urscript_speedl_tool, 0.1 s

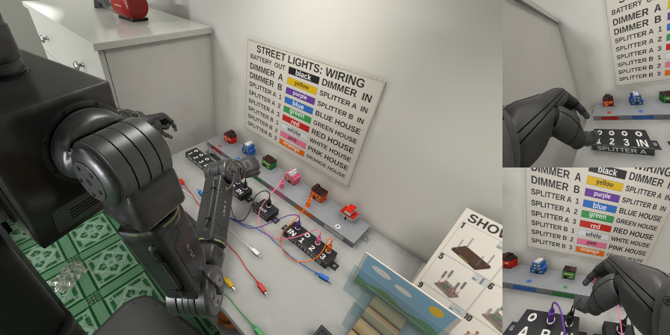R 9 570 715, -6 80 59, 85 -27 45, 14, tips 12 21 105, 13 59 105, 5 37 63, -8 34 55, -18 33 50. L -267 539 876, 58 81 9, -27 30 -91, 14, tips 13 -21 104, 12 -58 105, 6 -36 62, -8 -34 55, -18 -33 50. Base. Camera 701, 3 62 79, 100 -5 0

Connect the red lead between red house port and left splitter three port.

speedl(in_tool([-0.013, -0.001, -0.010, -0.03, -0.08, -0.05]), a=5) # right
rq_move(210) # right
set_thumb([0.000, 0.000, 0.000]) # right
set_index([0.000, 0.000, 0.000]) # right
set_middle([0.000, 0.000, 0.000]) # right
set_ring([0.000, 0.000, 0.000]) # right
set_little([0.000, 0.000, 0.000]) # right
speedl(in_tool([-0.004, -0.001, -0.001, 0.00, 0.00, 0.00]), a=5) # left
rq_move(209) # left
set_thumb([0.000, 0.000, 0.000]) # left
set_index([0.000, 0.000, 0.000]) # left
set_middle([0.000, 0.000, 0.000]) # left
set_ring([0.000, 0.000, 0.000]) # left
set_little([0.000, 0.000, 0.000]) # left
set_base([0.000, 0.000, 0.00])
